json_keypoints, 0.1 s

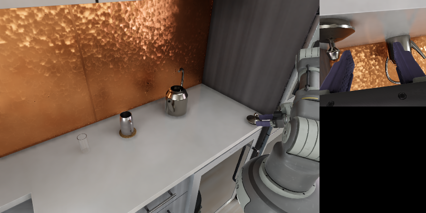R -29 -464 69, 79 -40 -47, 45 89 0, 62. Camera 400 489 751, 14 -82 -56, -99 -17 0
{"arm": {"points": [-123.5, -416.7, 125.4, -47.4, -500.9, 68.9, -10.5, -428.0, 69.1]}}

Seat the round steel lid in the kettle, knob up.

{"arm": {"points": [-123.6, -411.1, 125.1, -61.5, -506.1, 68.5, -13.8, -439.9, 68.8]}}
